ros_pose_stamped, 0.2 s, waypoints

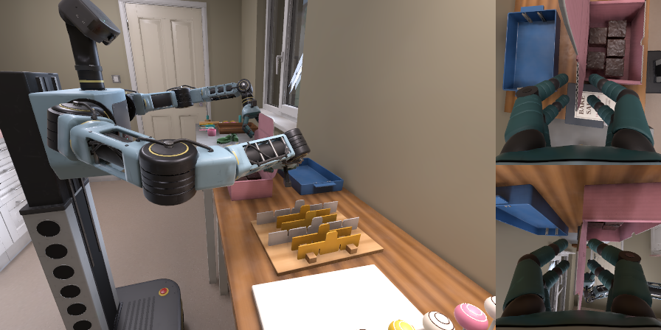R 598 -142 149, 20 82 -54, -98 19 -7, 27, tips 19 -22 131, 19 21 131, -19 22 131, -19 -22 131. L 620 154 191, 10 -50 -86, -99 1 -12, 28, tips 19 22 131, 19 -22 131, -19 -22 131, -19 22 131. Base. Camera 291 -813 420, 27 90 -35, 96 -28 1
right_pose: {position: {x: 0.5979, y: -0.1424, z: 0.1486}, orientation: {x: -0.572, y: 0.664, z: 0.281, w: 0.390}}
right_gripper: {position: 0.0272}
right_thumb: {thumb_x: 0.0186, thumb_y: -0.0220, thumb_z: 0.1312}
right_index: {index_x: 0.0186, index_y: 0.0214, index_z: 0.1308}
right_middle: {middle_x: -0.0186, middle_y: 0.0219, middle_z: 0.1311}
right_ring: {ring_x: -0.0186, ring_y: -0.0221, ring_z: 0.1310}
left_pose: {position: {x: 0.6199, y: 0.1540, z: 0.1910}, orientation: {x: 0.669, y: -0.694, z: 0.224, w: 0.144}}
left_gripper: {position: 0.0277}
left_thumb: {thumb_x: 0.0186, thumb_y: 0.0219, thumb_z: 0.1311}
left_index: {index_x: 0.0186, index_y: -0.0219, index_z: 0.1311}
left_middle: {middle_x: -0.0186, middle_y: -0.0219, middle_z: 0.1311}
left_ring: {ring_x: -0.0186, ring_y: 0.0217, ring_z: 0.1312}
base: {forward: 0.0000, left: 0.0000, turn_left: 0.000}

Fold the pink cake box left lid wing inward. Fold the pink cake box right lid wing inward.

right_pose: {position: {x: 0.5978, y: -0.1412, z: 0.1487}, orientation: {x: -0.572, y: 0.665, z: 0.281, w: 0.390}}
right_gripper: {position: 0.0275}
right_thumb: {thumb_x: 0.0186, thumb_y: -0.0221, thumb_z: 0.1313}
right_index: {index_x: 0.0186, index_y: 0.0220, index_z: 0.1312}
right_middle: {middle_x: -0.0186, middle_y: 0.0222, middle_z: 0.1312}
right_ring: {ring_x: -0.0186, ring_y: -0.0216, ring_z: 0.1313}
left_pose: {position: {x: 0.6200, y: 0.1539, z: 0.1908}, orientation: {x: 0.669, y: -0.694, z: 0.224, w: 0.144}}
left_thumb: {thumb_x: 0.0186, thumb_y: 0.0222, thumb_z: 0.1314}
left_index: {index_x: 0.0186, index_y: -0.0218, index_z: 0.1314}
left_middle: {middle_x: -0.0186, middle_y: -0.0218, middle_z: 0.1314}
left_ring: {ring_x: -0.0186, ring_y: 0.0221, ring_z: 0.1313}
